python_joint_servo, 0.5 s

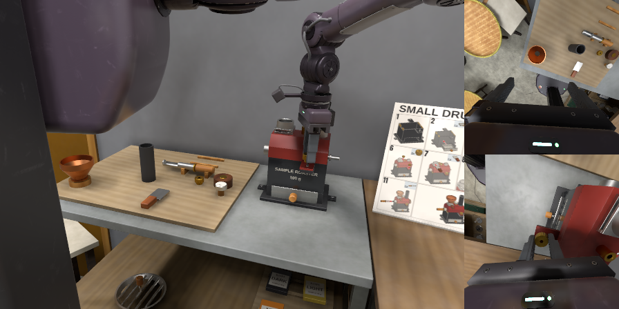R joints 106 77 -122 106 -73 -1 -157, 404 -399 159, 0 1 -100, 100 9 0, 26. L joints 138 40 -130 109 -73 31 152, 462 211 352, 0 0 -100, 0 -100 0, 110. Torso joints 837. Base. Camera -337 -254 439, 93 5 -36, 6 -100 2
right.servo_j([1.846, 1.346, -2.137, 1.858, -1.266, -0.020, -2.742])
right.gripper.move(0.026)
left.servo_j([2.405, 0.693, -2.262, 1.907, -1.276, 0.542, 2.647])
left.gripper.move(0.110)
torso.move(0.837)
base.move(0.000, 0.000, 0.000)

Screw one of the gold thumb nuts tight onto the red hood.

right.servo_j([1.823, 1.338, -2.145, 1.848, -1.238, -0.028, -2.745])
right.gripper.move(0.000)
